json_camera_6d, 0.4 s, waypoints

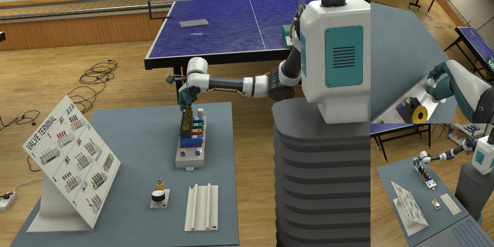R 7 -47 2118, 7 93 36, -35 -32 88, 16, tips 17 31 124, 24 62 126, 6 62 125, -10 42 56, -22 42 51. Base. Camera 795, -9 -93 -36
{"arm": {"position": [0.007, -0.047, 2.118], "rotation": [-0.936, 0.186, -0.299, -0.345, -0.320, 0.882], "gripper": 0.016, "thumb": [0.017, 0.031, 0.124], "index": [0.024, 0.062, 0.126], "middle": [0.006, 0.062, 0.125], "ring": [-0.010, 0.042, 0.056], "little": [-0.022, 0.042, 0.051]}, "base": [0.000, 0.000, 0.000]}

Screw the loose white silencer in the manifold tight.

{"arm": {"position": [0.004, -0.046, 2.117], "rotation": [-0.994, 0.041, 0.099, 0.077, -0.367, 0.927], "gripper": 0.000, "thumb": [0.021, 0.061, 0.111], "index": [0.021, 0.043, 0.119], "middle": [0.005, 0.048, 0.118], "ring": [-0.011, 0.043, 0.056], "little": [-0.021, 0.041, 0.051]}, "base": [0.000, -0.001, 0.000]}
